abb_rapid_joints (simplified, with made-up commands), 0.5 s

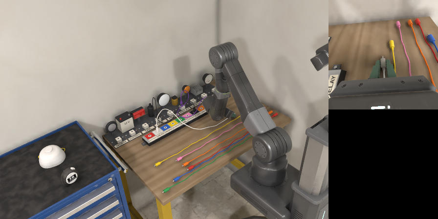R joints 8 59 104 -83 47 -23, 516 -238 16, 0 -73 -68, -100 -1 0, 17. Torso joints 465. Base. Camera -547 873 1205, 68 -42 -59, -58 -81 -9
MoveAbsJ [8.4,59.0,104.4,-83.0,46.7,-23.0], v10, fine, tool0;
g_MoveTo 17.0;
Set_torso [465.1];
Set_base [0.0,0.0,0.0];

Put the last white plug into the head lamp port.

MoveAbsJ [7.5,55.9,104.5,-77.9,46.3,-27.0], v50, fine, tool0;
g_MoveTo 0.3;
Set_base [0.1,0.0,0.0];
